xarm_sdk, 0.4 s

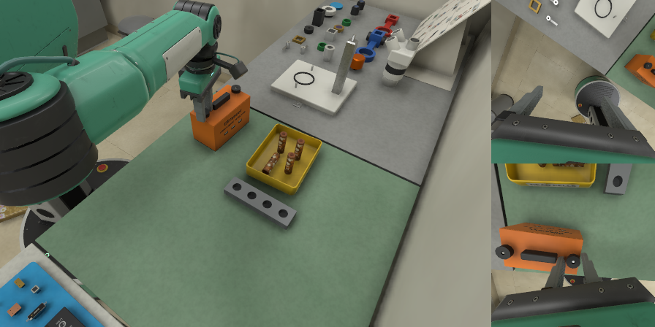R 499 18 109, -1 0 -100, -13 -99 0, 30. L 479 404 304, 0 0 -100, 0 -100 0, 110. Camera 686 -494 582, -10 62 -78, 98 19 3
right.set_servo_cartesian([499.3, 17.9, 108.6, 179.9, 0.5, -7.4])
right.set_gripper_position(235)
left.set_servo_cartesian([478.9, 403.7, 304.3, 179.8, 0.1, 0.0])
left.set_gripper_position(850)

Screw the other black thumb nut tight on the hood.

right.set_servo_cartesian([498.8, 18.2, 108.0, 180.3, 0.7, 47.0])
left.set_servo_cartesian([479.0, 403.6, 304.4, 179.8, 0.1, 0.0])
